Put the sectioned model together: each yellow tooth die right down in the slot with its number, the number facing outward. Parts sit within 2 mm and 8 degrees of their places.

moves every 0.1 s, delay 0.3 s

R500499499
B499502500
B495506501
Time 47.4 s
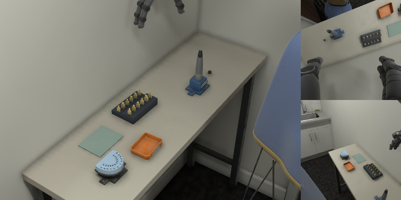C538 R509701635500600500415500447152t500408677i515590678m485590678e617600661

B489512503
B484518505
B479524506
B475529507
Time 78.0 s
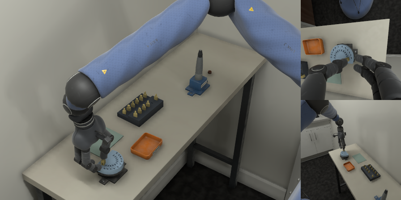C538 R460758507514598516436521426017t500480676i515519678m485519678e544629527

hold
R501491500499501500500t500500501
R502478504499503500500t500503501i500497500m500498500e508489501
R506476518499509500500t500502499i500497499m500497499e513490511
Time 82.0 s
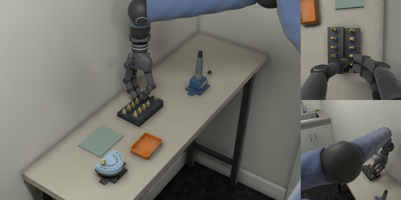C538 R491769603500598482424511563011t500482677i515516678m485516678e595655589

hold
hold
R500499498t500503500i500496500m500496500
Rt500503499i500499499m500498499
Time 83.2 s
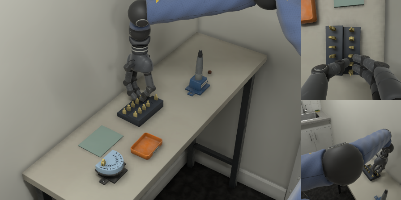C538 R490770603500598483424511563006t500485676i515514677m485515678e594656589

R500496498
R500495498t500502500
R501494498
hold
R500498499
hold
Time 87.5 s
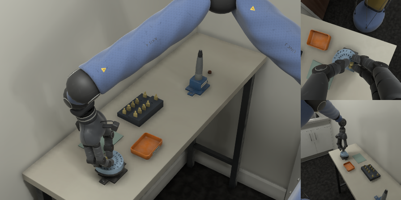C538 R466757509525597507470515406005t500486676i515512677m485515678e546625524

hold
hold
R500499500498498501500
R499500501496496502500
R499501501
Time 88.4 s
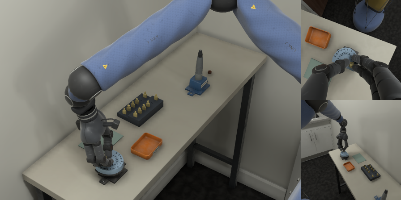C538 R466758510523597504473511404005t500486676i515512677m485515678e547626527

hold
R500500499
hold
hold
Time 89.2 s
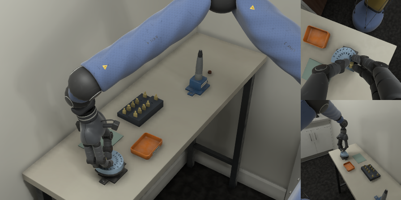C538 R465759510523597503473510404005t500486676i515512677m485515678e547627528

R500500499t500501500
Rm500499500
R501500499t500499500i500501500m500501500
Rt500498500i500503500m500503500
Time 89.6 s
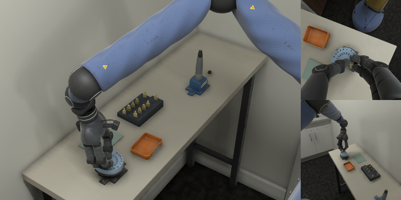C538 R465759510523597503473510404005t500486676i515512677m485515678e547627528

Rt500497500i500504500m500503500
Ri500503500
Rm500501500
Rt500499500
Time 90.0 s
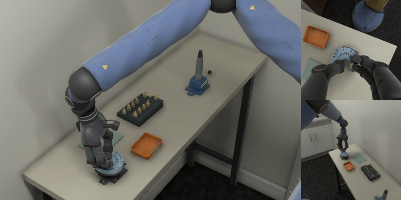C538 R466760510523597503473510404009t500483677i515514677m485517678e547627528

Rt500499500i500501501
R500498499i500502501
R500497499
R501495499501500500500
R501493499502500501500
R501491498504501505500
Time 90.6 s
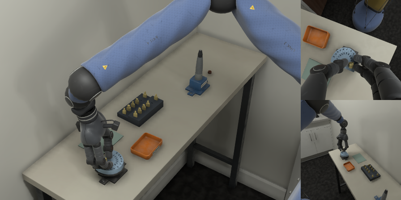C538 R465759510523597503473510404013t500482677i515517678m485518678e547627528

R502491497507501508500
R503492496510502510500
R502495493511502511500e507487494
R501497495507501507500
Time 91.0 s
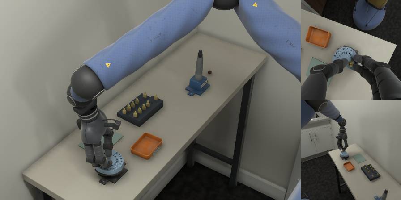C538 R465757510518598508472513405013t500482677i515517678m485518678e548625528

hold
hold
hold
R498498495
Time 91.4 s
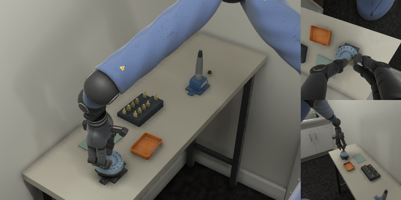C538 R466755508507598520468521408013t500482677i515517678m485518678e552619527

R495497492
R495498493
R497500495
hold
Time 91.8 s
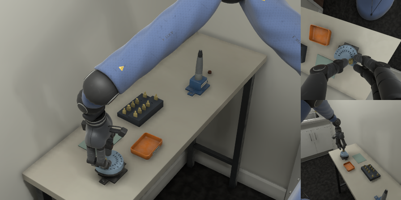C538 R465755507507598519468521407013t500482677i515517678m485518678e552619526

R500501499
R500502499
R500503499
R500503499
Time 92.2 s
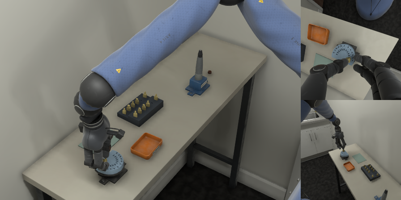C538 R464755506507598519468521407013t500482677i515517678m485518678e550620525

R501504499
R501506498
R501507498
R501508498t500499500
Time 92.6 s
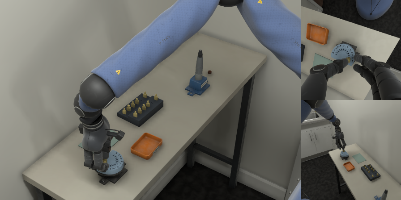C538 R463757506507598520468521408013t500481677i515517678m485518678e549621525

R500508499
R500506499
hold
hold
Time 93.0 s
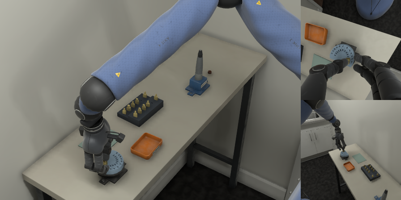C538 R464758506507598520468521408014t500481676i515517678m485518678e549622525

R501491500499502500500t500499502
R502478504498505500500e510491504
R507476519497515501500t500500501e515494517
R513482534497525501500t500501500e517503532
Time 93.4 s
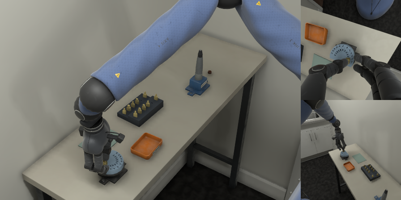C538 R463757506508598520467521408014t500481676i515517678m485518678e549622525

R515490543496530501500e517510541
R515496545496531501500e518514542
R515498544497531501500e520515542
R515498543497531501500e523516541
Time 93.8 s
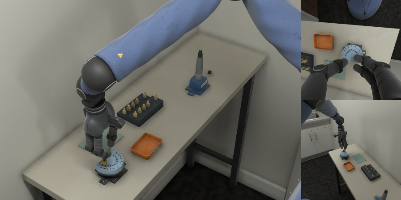C538 R468750519511599512439516423014t500481677i515517678m485518678e557621537

R515497543498530502500
R516499543498530502500
R516499544498530503500
R515499544498530503500e530517537
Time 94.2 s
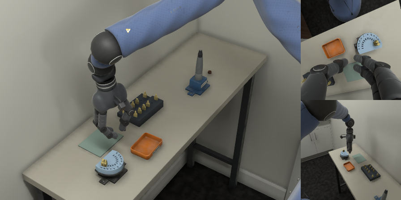C538 R475750538512599502410512458014t500481677i515517678m485518678e568627555

R515499543499530503500e530515533
R514500542500531503500e531516531
R515505541500531503500e531520530
R515509541500530503500e530522529
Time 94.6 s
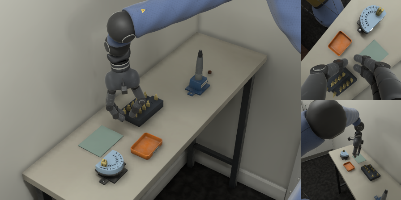C538 R482750558506600494400507503014t500481677i515517678m485518678e583633572

R513514535500528504500e526523526
R510519527501525503500
R505521515501518502500
R502519505501512502500
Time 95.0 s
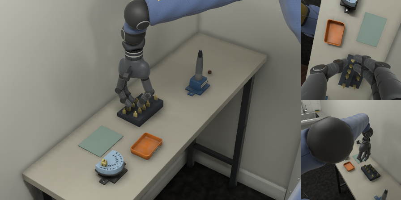C538 R488754575499600493412502547014t500481677i515517678m485518678e597642584

R501511500501506501500
hold
hold
hold
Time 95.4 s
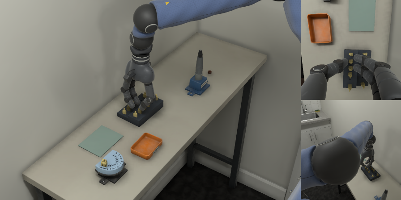C538 R490762580495600494423500564014t500481677i515517678m485518678e601649589

hold
R499499498
hold
hold
hold
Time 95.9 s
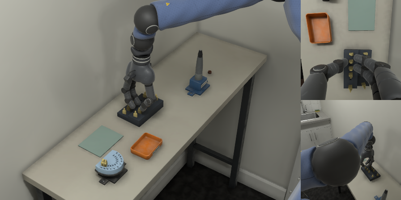C538 R490762580495600495423499563014t500481677i515517678m485518678e601649589

R500503499
R500508499
R500510499
R500508499
R500505498
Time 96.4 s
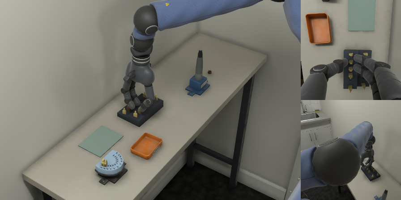C538 R490764580495600495423499563014t500481677i515517678m485518678e600650589

R500503498
R500501498e498501500
R500501499
hold
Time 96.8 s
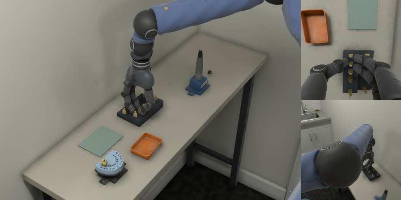C538 R490767580495600495423500563014t500481677i515517678m485518678e600652590

hold
Rt500504499i500496500m500496500
Ri500498499m500498499
Rt500505498i500497499m500497499
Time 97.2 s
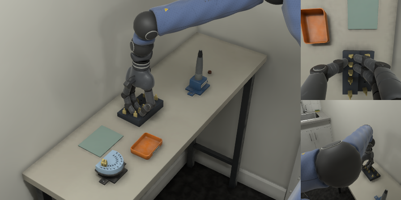C538 R490768580495600495423499563014t500481677i515517678m485518678e599652590

Rm500497499
Rt500504499i500498500
Rt500503499m500496499
R500498498i500498499
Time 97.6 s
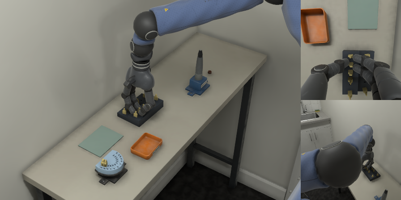C538 R490768580495600495423499563008t500485676i515515677m485516678e599652590

R500497498
R500496498
R500495499
R500495499
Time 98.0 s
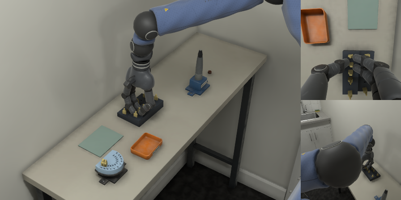C538 R490768580495600495423499563008t500485676i515514677m485516678e600652590

R500496498
hold
hold
R500499499
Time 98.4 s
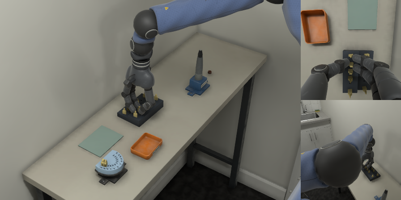C538 R490766580495600495423499563007t500485676i515513677m485516678e600651590

hold
R500496499
R500493498
R500486498
